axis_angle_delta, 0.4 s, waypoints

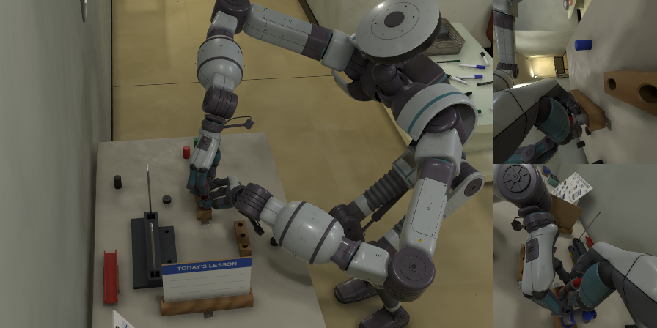R 759 1 121, 1 -1 -100, 79 61 0, 27, tips 21 34 153, 33 81 155, 9 82 154. L 760 5 71, 65 -55 -52, 64 77 0, 16, tips 21 -40 153, 34 -78 154, 9 -75 155. Base. Camera 1307 1384 1384, -35 -70 -62, -91 41 4

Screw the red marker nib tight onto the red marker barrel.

right position: 0.1 0.0 0.1; rotation: 0.06 -0.01 1.00 12.8; gripper: 1.5; thumb: 0.0 0.4 0.0; index: 0.0 -0.6 0.0; middle: 0.0 -0.8 0.0
left position: 0.0 0.0 0.0; gripper: 0.1; thumb: 0.2 -1.4 -0.4; index: -0.1 0.8 -0.2; middle: 0.0 0.6 -0.3
base: 0.0 0.0 0.0
